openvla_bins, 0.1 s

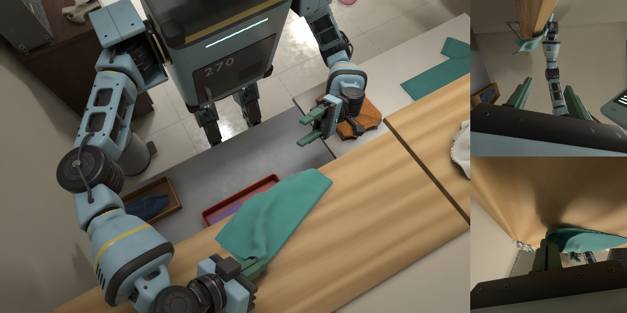R 51 218 589, 71 -14 69, -69 -31 65, 2. L 178 -63 752, -76 46 -46, -4 -74 -67, 60. Base. Camera 1045, -6 -37 -93

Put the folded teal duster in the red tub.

128 128 128 128 128 128 7 127 130 133 116 124 128 139 128 128 128
